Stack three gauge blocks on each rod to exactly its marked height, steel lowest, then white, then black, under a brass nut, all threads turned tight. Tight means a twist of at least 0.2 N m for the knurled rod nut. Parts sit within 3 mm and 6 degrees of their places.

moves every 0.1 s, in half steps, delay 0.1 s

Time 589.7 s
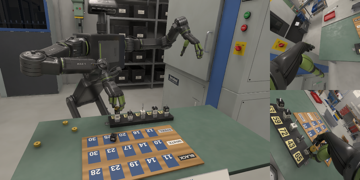C520 R479595444499600500577501436035t515521624i524571625m506572625r490541562l478540555e393536423 L589536516500600500429500571096t515512623i521394624m504394625r487393622l472396602e564523600

R498498499500416500500r500500502l500500502
R500498500500422500500
R500496500503428499500
R500496500503430499500e506486496
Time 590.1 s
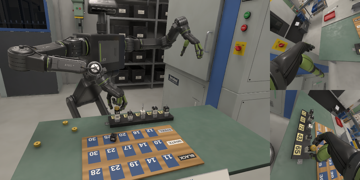C520 R479595444499600499600501502035t515522624i524571625m507572625r490540565l479539559e383531426 L589536516500600500429500571096t515512623i521394624m504394625r487393622l472396602e564523600

R498496499500428500500
R499496502500426500500
R498496504501424498500t500503500i500498500m500497500e533526492
R499498502501412498500t500504500i500496500m500495500
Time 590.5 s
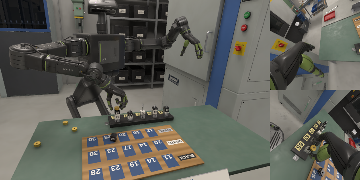C520 R479595443499600500588501547035t515522624i524571625m507572625r490540566l479539559e387530424 L589536516500600500429500571096t515512623i521394624m504394625r487393622l472396602e564523600

R497500501500398500500t500504500
R499498502500392500500t500504500i500496500m500495500
R501496503500392500500t500503500i500496500m499500500e601506489
R499498502500408500500t500503500m500501500
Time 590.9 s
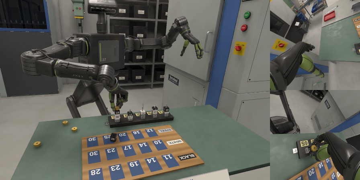C520 R479595443500600500526500597025t515526624i524567625m507567625r490540566l479539559e406536421 L589536516500600500429500571096t515512623i521394624m504394625r487393622l472396602e564523600

R498496499500430500500t500503500i500497500m500502500
R496498498498460499500t500501500i499500500m500498500
Rt500506498i499498499m500495498r500500499l500500499
R497498501499498502500t500507498i499497499m500494498r500500497l501500497
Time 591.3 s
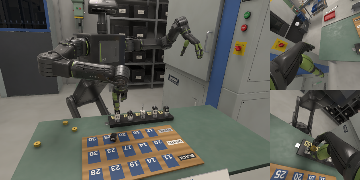C520 R480595443500600500483500599022t516529624i524565625m506568625r490540566l479539559e415536421 L589536516500600500429500571096t515512623i521394624m504394625r487393622l472396602e564523600

Ri500496499
Rt501508498i500496499m500495499r500500497
R497498501500502500500t501510497i500495499m500494498r500500497l501500498
R497498501501520498500t501511497l500500498
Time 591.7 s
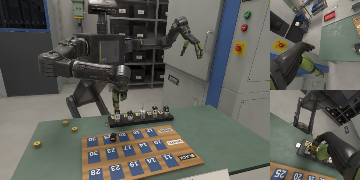C520 R479595443499600500482500598019t515530624i524564625m506565625r490540563l479539556e415536421 L589536516500600500429500571096t515512623i521394624m504394625r487393622l472396602e564523600

R499500502501542498500t501512497i499494499m499493498r500500497l500500498
R497500501498570499500t501513497r500500497l500500498e437496501
R497500501498596499500i499494498l500501498
R497500501500608500500t501515496i499493498m500493498r500501498l500501498
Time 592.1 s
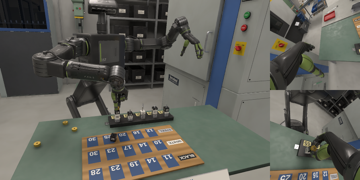C520 R479595443500600499522501598018t515531624i524564625m506564625r491540559l479539554e402536422 L589536516500600500429500571096t515512623i521394624m504394625r487393622l472396602e564523600

R498500499501610498500m500492497e412486515
R498500499501600498500r499501498l500501499
R498502499501586498500t502513496m500493497r499501499l500501499
R498502499500578500500t502512496m500493498
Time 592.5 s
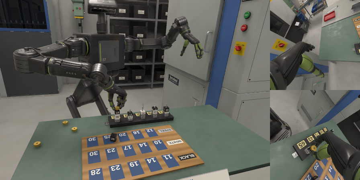C520 R479595444500600500579501561017t515531624i524564625m506564625r490541557l479540552e389533424 L589536516500600500429500571096t515512623i521394624m504394625r487393622l472396602e564523600

R498502499500576500500t501511497i498494498m500494498r500501499l500501499
R498502499500574500500r500501499
R498502499500572500500t500511497
R499502497500576500500r500501499
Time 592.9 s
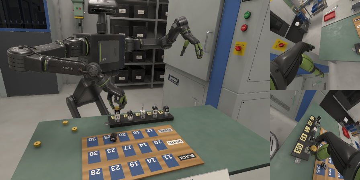C520 R479595444500600500600500503018t516531624i523564625m506564625r490542556l478542551e382533426 L589536516500600500429500571096t515512623i521394624m504394625r487393622l472396602e564523600

R499502497498580499500t501512496
R499500497498586499500
R499500497500598500500
R502500496500608500500t501513496i499493498e607536481
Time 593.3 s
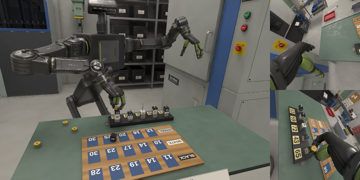C520 R479595444500600500588500453018t516531624i523564625m506564625r490543555l478542551e387537425 L589536516500600500429500571096t515512623i521394624m504394625r487393622l472396602e564523600

R501500498500612500500t500514496m500494498
R499500497500608500500t500511497i499495499m500496499e623534500
R499500497499586502500t500504499i500499500m500499500e598520505
R498498499499556502500t501499500i500502500m500502500e564496502
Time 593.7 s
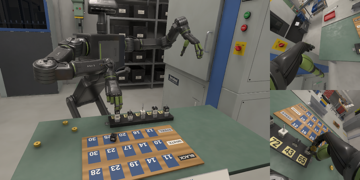C520 R480595444501600501527501404018t515530624i523563625m506563625r490543555l478542551e411545423 L589536516500600500429500571096t515512623i521394624m504394625r487393622l472396602e564523600

R496500498499508502500t501497500i500505500m500504500
R496500498499460502500t502495500i500507500m500506500r500500501
R496500498499422502500t501494500i500506500m500507500r500499502l500499501e423470493
R496498500499400502500i500504500r500498506l501498505
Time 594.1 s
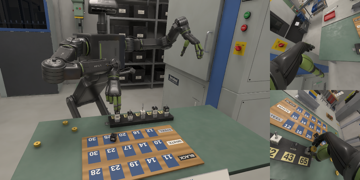C520 R480595444500600500518500402026t516526624i523567625m506567625r490543556l478542551e414543422 L589537516500600500429500571096t515512623i521394624m504394625r487393622l472396602e564523600

R496498500499390502500t499497500m500502500r500499504l500498504
R496498500499392502500t499499500r500499506l501498506e390462515
R496500500500402500500r500499505
R498498499502412501500r500499505l501500504
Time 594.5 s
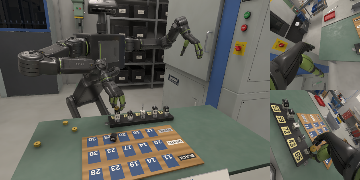C520 R479595444499600499582501443035t515522624i523571625m506572625r490541561l478539555e392535423 L589536516500600500429500571096t515512623i521394624m504394625r487393622l472396602e564523600

R500498500502418501500r500500502l500500502
R500496500501424498500r500500501
R497498501501430498500
R497498501500430500500
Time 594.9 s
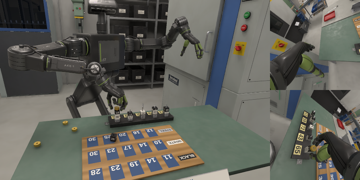C520 R479595444499600500600501501035t515521624i523571625m506572625r490540565l479539559e383531426 L589536516500600500429500571096t515512623i521394624m504394625r487393622l472396602e564523600

R500498500500428500500
R500498500500426500500
R499496502500420500500t500507500i500494500m500496500e541522489
R498496504502406501500t500509500i500492500
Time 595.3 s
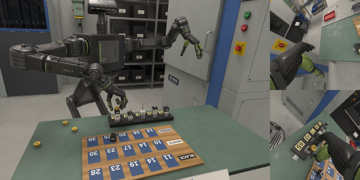C520 R479595443499600499582501558034t515522624i523571625m506572625r490540566l478539559e390532424 L589536516500600500429500571096t515512623i521394624m504394625r487393622l472396602e564523600

R498498504502394501500t500504500i500497500m500496500
R499498502500388500500t500503500i500502500m500496500
R500498500500396500500t500502500m500496500
R500498500500418500500t500499500i500501500m500501500e577500498
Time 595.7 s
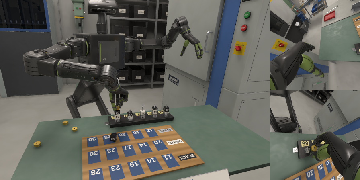C520 R479595443500600500517500598024t515528624i523568625m506567625r490540566l478539559e408537421 L589536516500600500429500571096t515512623i521394624m504394625r487393622l472396602e564523600

R499498502498450499500t500505499i500496500m500498499r500500499
R497498501498498499500t501511497i499492499m500496498r500500497l501501498
R496500500500544500500t501515495i499491498m500493497l501501497
R496500500500582500500t502515496m500494498r500500497
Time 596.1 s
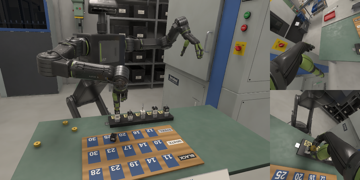C520 R480595443500600500491500600020t515530624i523566625m506565624r490540565l479539559e413536421 L589537516500600500429500571096t515512623i521394624m504394625r487393622l472396602e564523600

R496498500500602500500t503515496i499492498m500493498r500500497l501500498e412490506
R496498500500610500500t503517495i499491498m500492498r500500497l500500498
R497498501501608498500t503516495r500500497l500500498
R497500501501594498500r500500497l500500498
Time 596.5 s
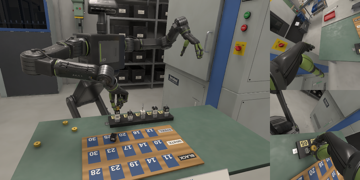C520 R479595443499600500557501582018t514532623i524565625m506565625r490540561l479540555e395535423 L589536516500600500429500571096t515512623i521394624m504394625r487393622l472396602e564523600

R497500501498582499500t503515495i499492497l500501498
R497500501498576499500t503514496r500501498l500501498
R497500501501574498500t503513496i499492498m499493497l500501498
R498500499501572498500
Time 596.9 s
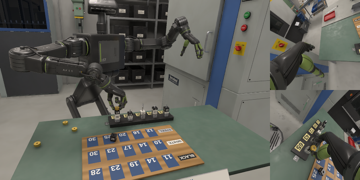C520 R479595444499600499595501531018t515532624i524565625m506564625r490540558l479541553e384533426 L589536516500600500429500571096t515512623i521394624m504394625r487393622l472396602e564523600

R498500499500572500500r499501499l500501499
R500500500500578500500m500494498l500501499
R500500500498582499500
R500500500499588497500t501513496m500495498r500501499
